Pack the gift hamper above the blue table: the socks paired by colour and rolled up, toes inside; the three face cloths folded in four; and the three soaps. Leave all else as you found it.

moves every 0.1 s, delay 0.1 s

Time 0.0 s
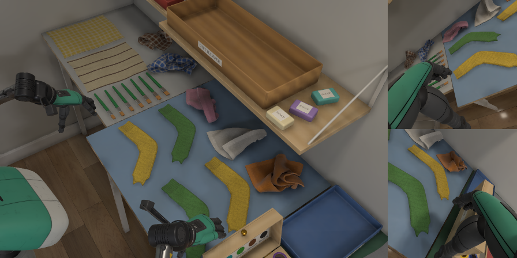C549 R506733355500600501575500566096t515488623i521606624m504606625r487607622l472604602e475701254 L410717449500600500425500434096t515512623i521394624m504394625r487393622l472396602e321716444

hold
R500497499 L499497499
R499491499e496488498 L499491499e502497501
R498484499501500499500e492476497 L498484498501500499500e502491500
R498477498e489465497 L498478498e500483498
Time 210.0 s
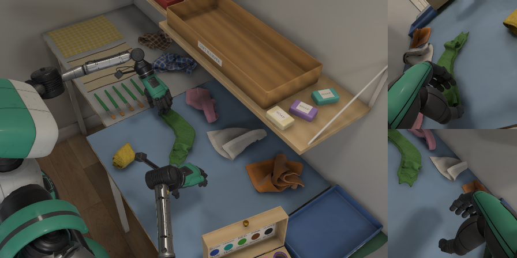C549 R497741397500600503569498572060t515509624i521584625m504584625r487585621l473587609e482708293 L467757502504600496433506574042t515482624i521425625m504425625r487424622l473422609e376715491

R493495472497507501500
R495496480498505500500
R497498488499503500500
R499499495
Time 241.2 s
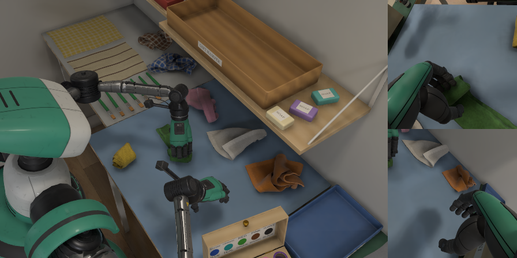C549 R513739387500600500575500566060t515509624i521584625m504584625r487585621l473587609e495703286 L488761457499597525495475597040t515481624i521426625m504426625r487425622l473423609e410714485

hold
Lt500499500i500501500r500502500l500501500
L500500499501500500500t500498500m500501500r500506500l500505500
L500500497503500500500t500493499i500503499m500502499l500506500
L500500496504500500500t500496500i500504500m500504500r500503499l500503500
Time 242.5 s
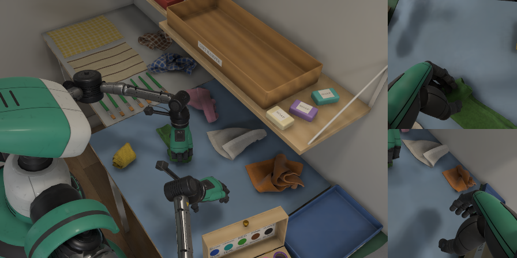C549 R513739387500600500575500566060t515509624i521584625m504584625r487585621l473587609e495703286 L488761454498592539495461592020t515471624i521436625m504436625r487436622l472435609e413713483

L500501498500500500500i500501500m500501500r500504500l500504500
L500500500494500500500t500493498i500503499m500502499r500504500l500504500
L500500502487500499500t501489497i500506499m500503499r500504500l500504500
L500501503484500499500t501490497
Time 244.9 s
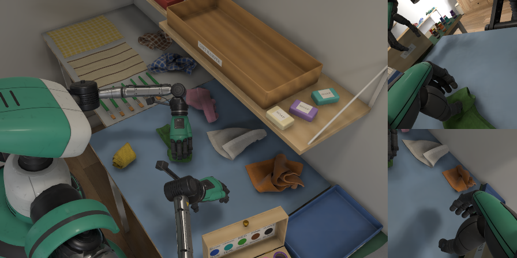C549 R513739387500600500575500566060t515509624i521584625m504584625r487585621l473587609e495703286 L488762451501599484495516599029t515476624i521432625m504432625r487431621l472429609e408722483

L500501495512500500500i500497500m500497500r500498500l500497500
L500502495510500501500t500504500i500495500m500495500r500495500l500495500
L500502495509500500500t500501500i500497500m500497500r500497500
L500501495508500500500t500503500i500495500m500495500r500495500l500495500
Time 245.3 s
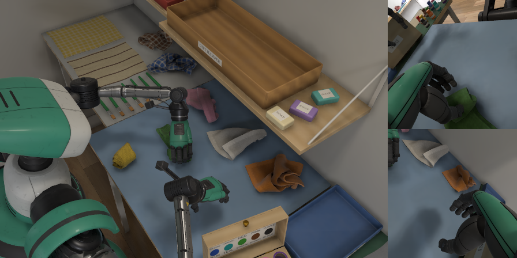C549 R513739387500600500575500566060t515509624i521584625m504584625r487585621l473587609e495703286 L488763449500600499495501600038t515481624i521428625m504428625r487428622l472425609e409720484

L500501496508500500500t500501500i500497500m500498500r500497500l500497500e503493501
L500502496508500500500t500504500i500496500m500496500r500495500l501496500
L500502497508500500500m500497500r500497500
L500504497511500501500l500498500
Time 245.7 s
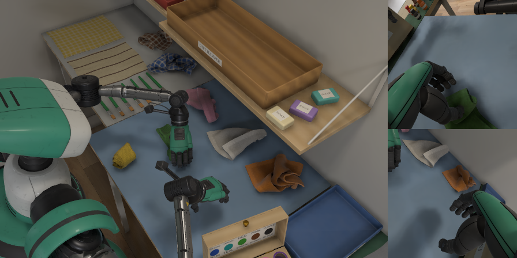C549 R513739387500600500575500566060t515509624i521584625m504584625r487585621l473587609e495703286 L488763448500599513495487599047t515484624i521422625m504422625r487421622l473420609e411718484

L500504498514500501500
L500502498510500500500
hold
hold
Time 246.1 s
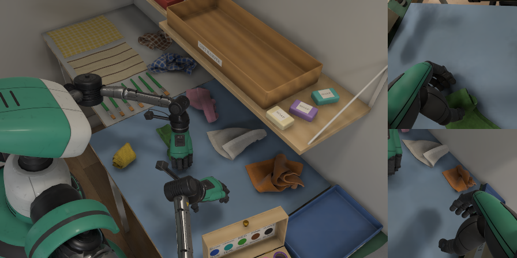C549 R513739387500600500575500566060t515509624i521584625m504584625r487585621l473587609e495703286 L488765448499596528495472596049t515486624i521421625m504421625r487421622l472419609e413716483

hold
L500500501501500500500t500497500i500501500m500501500r500505500l500505500
L500500502502500501500t501493500i500503500m500502500r500506500l500506500
L500500502503500501500t500496500i500504500m500505500r500503500l500503500
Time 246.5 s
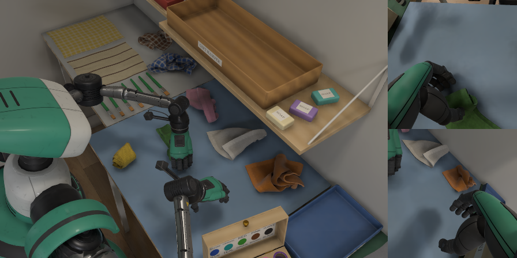C549 R513739387500600500575500566060t515509624i521584625m504584625r487585621l473587609e495703286 L488765448498596529495471596048t515484624i521422625m504421625r487423622l472422609e413716483

L500500503503500500500t500496500i500502500m500502500r500503500l500503500
L499500502503500500500t500499500i500502500m500502500l500502500
L499500502504500500500t500496500i500505500m500505500r500504500l500504500
L500500502504500500500
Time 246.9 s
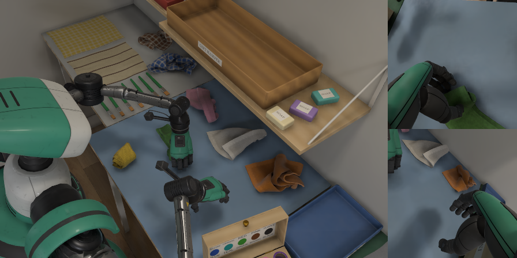C549 R513739387500600500575500566060t515509624i521584625m504584625r487585621l473587609e495703286 L488765449498594533495467594040t515480624i521425625m504425625r487427622l472425609e413715483

L500500502504500500500t500497500i500501500m500501500r500504500l500503500
L500500502505500500500t500492498i500503499m500501499r500504500l500504500
L500500502506500500500m500501499r500504500
L500500502506500500500t500494499
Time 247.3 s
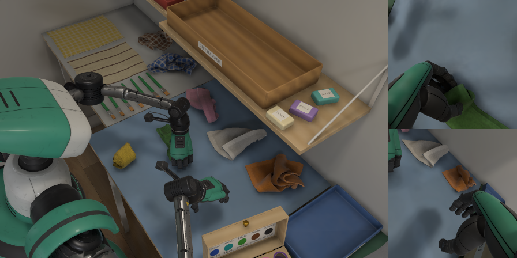C549 R513739387500600500575500566060t515509624i521584625m504584625r487585621l473587609e495703286 L488765450498592539495461592029t515473623i521430625m504429625r487432622l472430609e414714483

L499500501507500501500m500501500l500501500
L500501502508500501500i500501500
L500501502508500500500t500499500i500502500m500502500r500501500l500502500
L500500501505500500500t500499500
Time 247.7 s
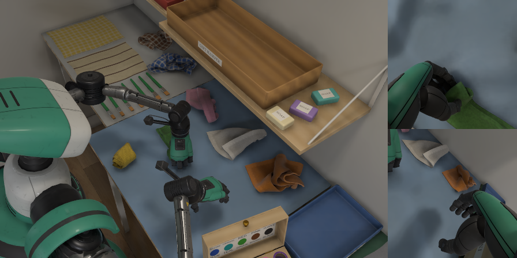C549 R513739387500600500575500566060t515509624i521584625m504584625r487585621l473587609e495703286 L488765451497588548495452588024t515470623i521432624m504430624r487434622l472431609e416713482

Lt500498500i500502500r500501500
L500500501501500500500m500501500r500501500l500501500
Lt500498500r500502500l500501500
L499500500i500502500m500502500l500502500
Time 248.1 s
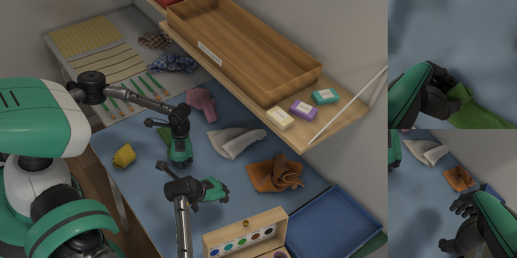C549 R513739387500600500575500566060t515509624i521584625m504584625r487585621l473587609e495703286 L488765452497585552495448585021t516468623i521434624m504432624r487435622l472433609e417712481

hold
Lt500498499r500501500
Li500502500m500501500r500502500l501501500
Lt500498500
Ll500501500
Lm500501500l500501500
Lt500498500i500501500m500502500r500501500l500502500
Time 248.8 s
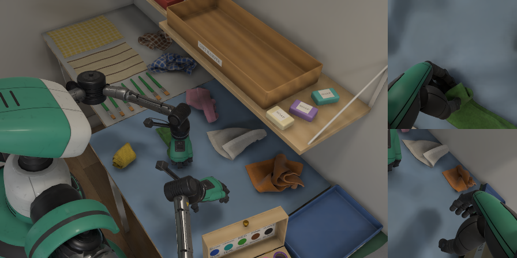C549 R513739387500600500575500566060t515509624i521584625m504584625r487585621l473587609e495703286 L488765452497585552495448585014t516466623i521437625m504436624r487439622l473437609e417712482

hold
Lt500498499i500502500r500502500
Lt500497499m500501500l500501500
hold
Lm500501500
L500500500
Li500501500m500501500r500501500l500501500
hold
Li500502500
L500499500499500500500t500498500m500501500
L500498501496499500500
L499497502492498499500t500497500m500501500r500501500l500501500
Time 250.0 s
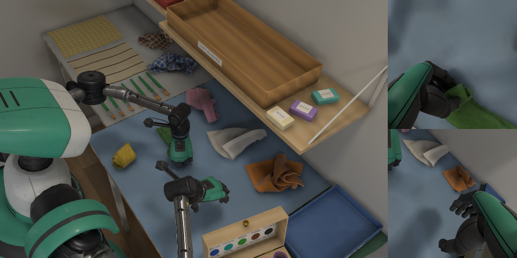C549 R513739387500600500575500566060t515509624i521584625m504584625r487585621l473587609e495703286 L488765452497586551495449586011t516464623i521439625m504437625r487441622l473439609e417712482

L499496503489497498500i500502499m500502500
L499495503486496498500r500502500l500501500
L499494503484495499500t500497499i500503499l500501500e488503507
L499494504484495499500l500501500
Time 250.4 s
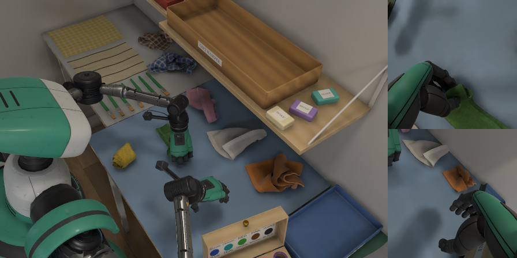C549 R513739387500600500575500566060t515509624i521584625m504584625r487585621l473587609e495703286 L488763452497595532489468594009t515463623i521440625m504439625r487443622l473440609e411714484

L499496504485495498500m500501500
L499497504485495498500
L499497504485495497500
L499497504485496497500
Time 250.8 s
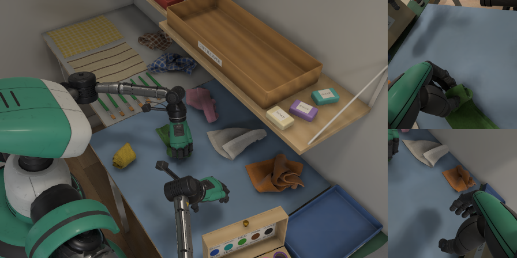C549 R513739387500600500575500566060t515509624i521584625m504584625r487585621l473587609e495704286 L488762453498599513482487598008t515463623i521440625m504439625r487443622l472441609e407716486

L498498504485495497500
L498498504485495497500
L498498505485495496500
L499499504485495496500
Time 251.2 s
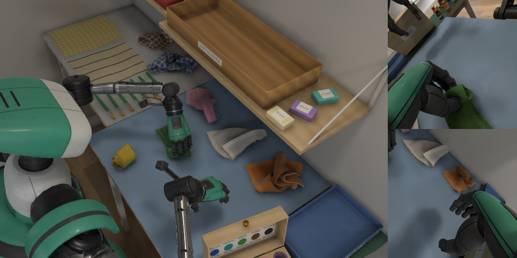C549 R513739387500600500575500566060t515509624i521584625m504584625r487585621l473587609e495703286 L487761454504599488475512596008t515463623i521440625m504439625r487443622l472441609e400722487

L498500504485495496500
L498500504485496496500
L498500504485496496500
L498501504485495495500
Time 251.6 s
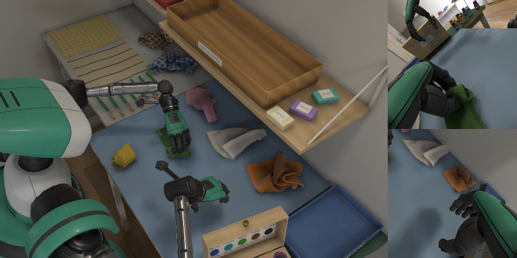C549 R513739387500600500575500566060t515509624i521584625m504584625r487585621l473587609e495703286 L487761455511594468470534589008t515463623i521440625m504439625r487443622l472441609e395727487

L498502504485495495500e487510498
L497502504486496494500
L497503504486496494500
L498504504486495494500
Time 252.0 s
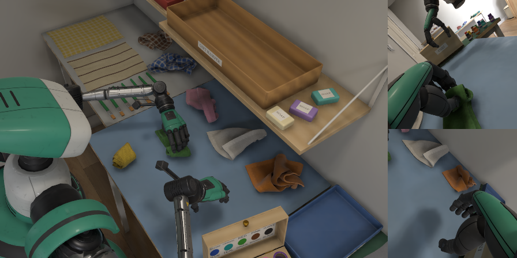C549 R513739387500600500575500566060t515509624i521584625m504584625r487585621l473587609e495703286 L486761456522584450468555578008t515462623i521440625m504439625r487443622l472441609e390732485

L498505504485495494500
L498504503486496495500
L498504502489497496500
L499503501493498497500
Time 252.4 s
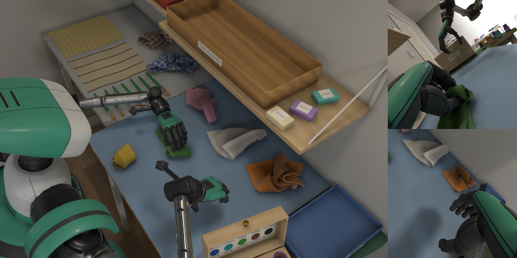C549 R513739387500600500575500566060t515509624i521584625m504584625r487585621l473587609e495703286 L486762457531571437469571563008t515462623i521440625m504439625r487443622l472441609e387737482

hold
L500500500499499500500
hold
L500500500500500500500
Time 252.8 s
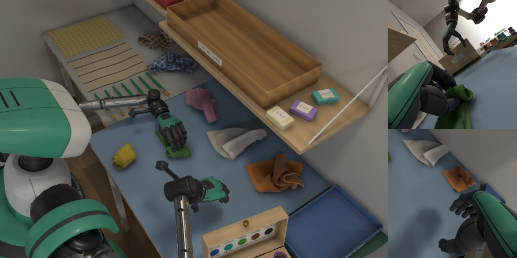C549 R513739387500600500575500566060t515509624i521584625m504584625r487585621l473587609e495703286 L486763458533568435469573561008t515462623i521440625m504439625r487443622l472441609e387739482

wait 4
L499499500501500500500
L499498500506500503500t500499500i499501500
L500497501511500506500t500503501i499499500m500499500r500496500l500496500
L500497501514500507500t500508501i500495500m500496500r500492500l500492500
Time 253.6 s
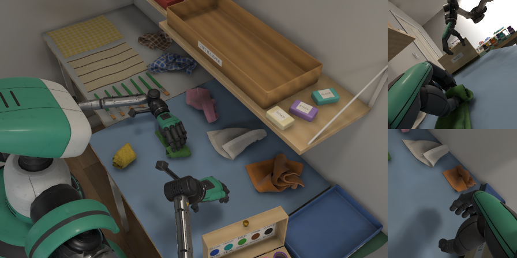C549 R513739387500600500575500566060t515509624i521584625m504584625r487585621l473587609e495703286 L485763458531573439467569565008t515463623i521440625m504439625r487443622l472441609e386736483

L499498501515500507500t500507501i500497500m500497500e498483511
L498498501514500507500t500509501i500494501m500494500r500492500l500492500
L499498503513500506500t500504500i500497500m500498500r500497500l500497500
L499499502512500506500t500506500i500494500m500495500r500495500l500495500
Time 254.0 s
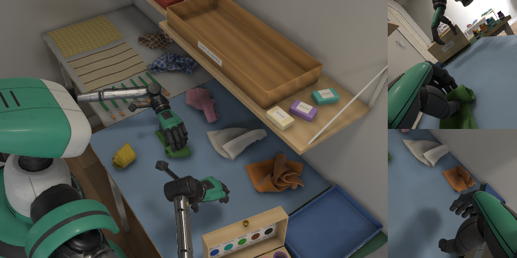C549 R513739387500600500575500566060t515509624i521584625m504584625r487585621l473587609e495704286 L485762459523587455461550577023t515472624i521434625m504434625r487433622l472431609e386730487

L499499502511500505500t500502500i500498500m500498500r500498500l500498500
L499498502512500506500t500505500i500495500m500495500r500495500l500495500
L499497501513500507500t500503500i500498500m500497500r500497500l500497500
L499496501514500507500t500504500i500496500m500496500r500496500l500496500
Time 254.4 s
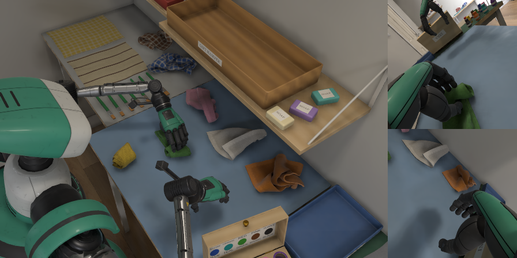C549 R513739387500600500575500566060t515509624i521584625m504584625r487585621l473587609e495704286 L484763460516594469457535583030t515476624i521430625m504430625r487430622l472428609e387727489

L500496500514500506500
L501496499514500506500
L501496497514500507500t500502500m500499500r500499500l500499500e511485503
L501496497514500507500
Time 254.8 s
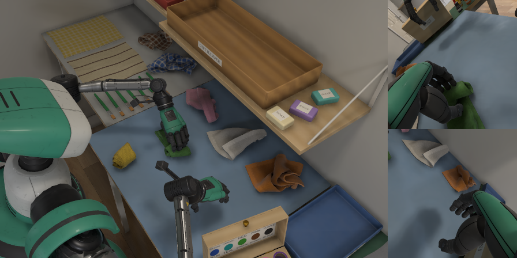C549 R513739387500600500575500566060t515509624i521584625m504584625r487585621l473587609e495703286 L484761461506599489455513588038t515479624i521426625m504426625r487426622l472424609e390722490

L501496498514500507500t501500500m500501500r500501500
L501496497514500507500m500501500r500501500
L501496496514500507500t500499500i500501500m500502500l500501500
L502497496514500507500t500496500i500502500m500501500r500505500l500506500
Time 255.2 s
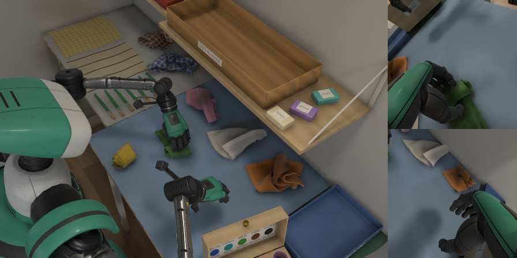C549 R513739387500600500575500566060t515509624i521584625m504584625r487585621l473587609e495704286 L484760461494599512455487588038t515480624i521426625m504427625r487426622l472424609e398715490

L502497496513500506500t500499500i500501500r500501500l500501500
L501498497509500504500t500497500i500501500m500501500r500504500l500504500
Lt500501500m500500501r500498500l500498500
Lm500499500
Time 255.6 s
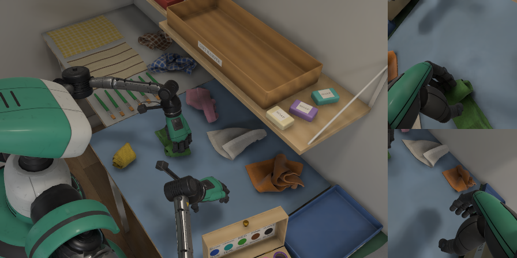C549 R513739387500600500575500566060t515509624i521584625m504584625r487585621l473587609e495704286 L484759460486595527456470585034t515477624i521428625m504428625r487430622l472428610e403713489

Lm500499500
Lt500498500i500502500m500503499r500502500l500502500
L501500499501500501500t500497500i500501500m500502500r500505500l500505500
L502500498502501501500t500494499i500502500m500502500r500505500l500505500
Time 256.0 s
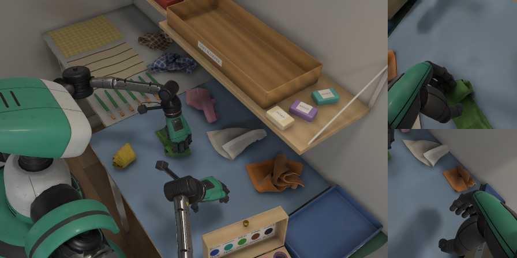C549 R513739387500600500575500566060t515509624i521584625m504584625r487585621l473587609e495704286 L484759460486595527456470585034t515477624i521429625m504429625r487429622l472427610e403713489

L502500497503501502500t500497500i500504500m500503500r500502500l500502500
L502500496504500502500t500498500i500501500m500501500r500503500l500503500
L502500496504500502500t500501500i500501500m500502500
L501500496504500501500t500497500i500504500m500505500r500504500l500504500
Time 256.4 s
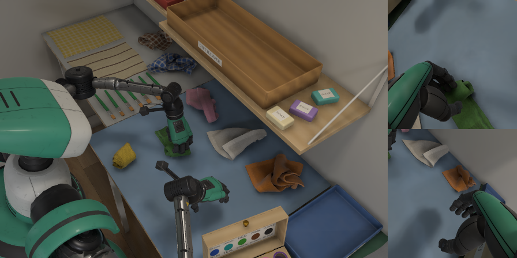C549 R513739387500600500575500566060t515509624i521584625m504584625r487585621l473587609e495704286 L485759459484594531458465583027t515474624i521431625m504431625r487434622l472432610e407712488

L501501497501500500500
L500501498497500499500i500504500m500505500r500503500l500504500
L500501499494500497500t500497500i500504500m500504500
L500501500491500496500t500497500i500504500m500504500r500502500
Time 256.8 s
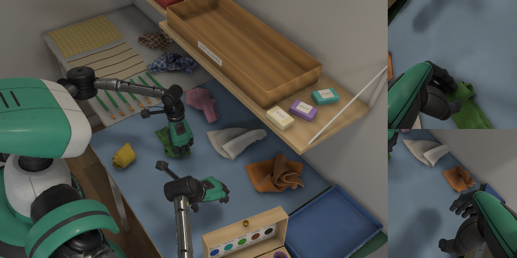C549 R513739387500600500575500566060t515509624i521584625m504584625r487585621l473587609e495704286 L486759458484594531458465584019t515471624i521436625m504437625r487437622l472436610e406713488

L499501502488500494500t500497500m500502500
L499501503486500493500t500499500i500501500r500504500l500503500
L498501503486500493500t500495499i500503499m500502499r500506500l500505500
L498501503486500493500t500494498e482507504
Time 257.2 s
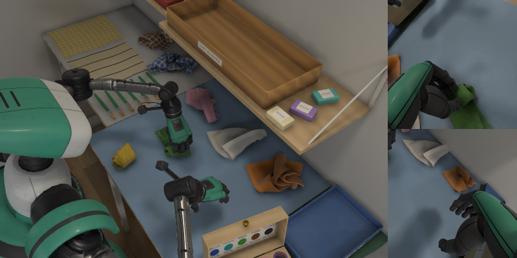C549 R513739387500600500575500566060t515509624i521584625m504584625r487585621l473587609e495704286 L486760458493599514455484588014t515468624i521439625m504440625r487441622l472439610e399717489

L498501503485500493500t500495499l501503500
L499501502485500493500m500501500
L499501502486500493500i500501500
L499500502486499493500t500499500i500502500m500501500r500501500l500501500
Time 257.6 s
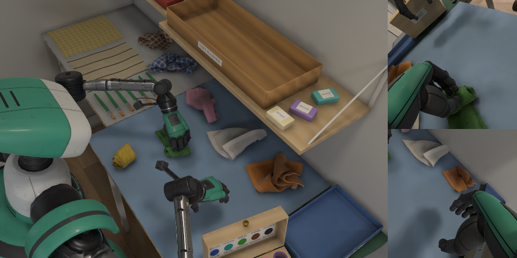C549 R513739387500600500575500566060t515509624i521584625m504584625r487585621l473587609e495703286 L486760458502600495455505589006t516463623i521442624m504441624r487444622l473442610e394720490

L499499502486499493500
L499499501486500493500i500501500r500501500
L499500502486500493500t500501500i500499500r500499500l500499500
L499500501487500494500t500505501i500496501m500497501r500494500l500494500
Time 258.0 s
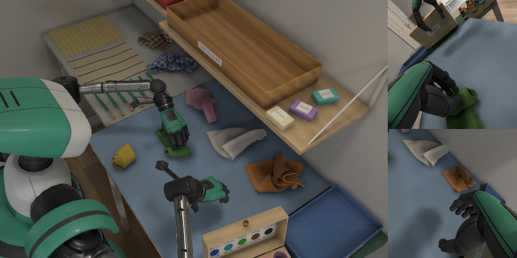C549 R513739387500600500575500566060t515509624i521584625m504584625r487585621l473587609e495703286 L486760458514595473457530585005t515462623i521443624m504442624r487445622l473443610e388726489

L500500500493501497500t500508501i500493501m500494501r500491500
L501499497499502500500t500506502i500495501m500495501l500494500
L501499496504503502500t500506501i500495500m500495500r500493500l500493500
L501499496506503503500t500503500i500498500m500498500r500497500l500495500
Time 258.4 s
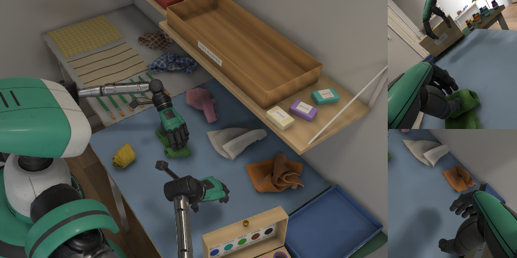C549 R513739387500600500575500566060t515509624i521584625m504584625r487585621l473587609e495703286 L486760457517592465459539583018t515470624i521437626m504437625r487437622l473436610e389727488

L502500496509502504500t500504500i500496500m500496500r500495500l500494499
L502500495513502505500t500502500i500498500m500498500r500499500l500498499e511487503
L502501494515502506500t500505500i500495500m500495500r500495500l500495500
L502501494514502506500t500502500i500498500m500498500r500499500l500499500
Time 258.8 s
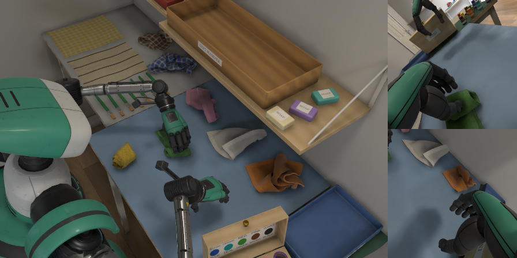C549 R513739387500600500575500566060t515509624i521584625m504584625r487585621l473587609e495703286 L486760456510597479460523589025t515473624i521433625m504433625r487432622l473430609e393723489

L501501495512502505500t500506500i500495500m500495500r500495500l500495500
L501501495511503504500t500502500i500498500m500498500r500498500l500498500
L501501495510502504500t500506500i500495500m500494500r500494500l500494500
L501502495509502504500t500502500i500498500m500498500r500498500l500498500
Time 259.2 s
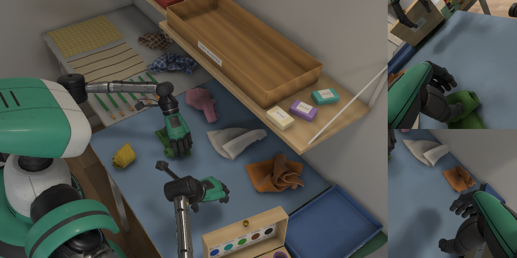C549 R513739387500600500575500566060t515509624i521584625m504584625r487585621l473587609e495703286 L487761454502600496462504593034t515478624i521428625m504428625r487428622l473426609e398720489

L501502495510502504500t500506500i500494500m500495500r500495500l500495500
L501503496512501504500t500502500i500498500m500499500r500498500l500498500
L502503496513500504500t500506500i500495500m500495500r500495500l500495500
L501504496513500505500t500502500i500499500m500498500r500498500l500498500
